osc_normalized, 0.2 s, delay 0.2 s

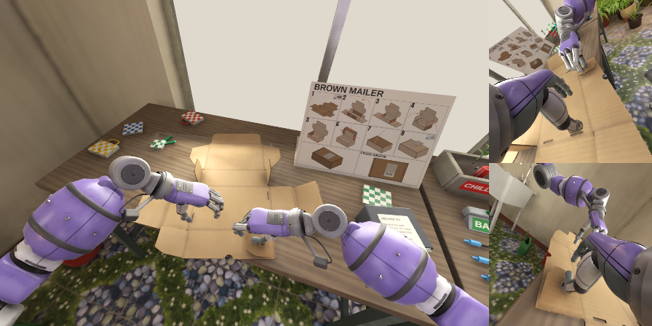R 390 -8 20, 9 45 -89, 17 87 46, 12, tips 19 28 106, 18 68 108, 6 44 74, -10 40 66. L 439 113 50, 2 -8 -100, -16 98 -8, 63, tips 15 -9 124, 21 -85 125, 4 -89 125, -12 -87 122. Base. Head -1 45. Camera 162 -1 530, 71 -1 -71, -1 -100 0

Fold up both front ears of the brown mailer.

[0.000, 0.000, 0.000, 0.000, 0.000, 0.000, 0.56, -0.007, -0.011, -0.004, 0.000, 0.000, 0.000, 0.000, 0.000, 0.000, 0.000, 0.000, 0.000, -0.101, 0.253, 0.003, -0.151, -0.016, 0.003, -0.05, -0.003, -0.040, -0.002, 0.000, 0.023, 0.000, -0.002, -0.002, 0.001, 0.000, 0.000, 0.000, 0.000, 0.000, 0.000, 0.000, 0.000]
